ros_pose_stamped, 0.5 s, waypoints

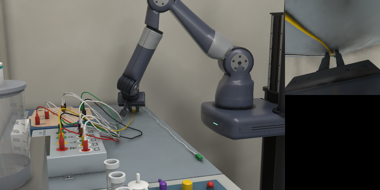R 400 -260 875, -26 -75 -62, 95 -32 0, 21. Base. Camera 718 1205 1237, -23 -95 -20, -97 24 -2
pose: {position: {x: 0.3999, y: -0.2595, z: 0.8754}, orientation: {x: 0.730, y: 0.525, z: -0.358, w: 0.254}}
gripper: {position: 0.0208}
base: {forward: 0.0000, left: 0.0000, turn_left: 0.000}

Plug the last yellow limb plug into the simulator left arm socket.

pose: {position: {x: 0.3995, y: -0.2595, z: 0.8751}, orientation: {x: 0.730, y: 0.525, z: -0.358, w: 0.254}}
gripper: {position: 0.0000}
base: {forward: 0.0000, left: -0.0001, turn_left: 0.000}
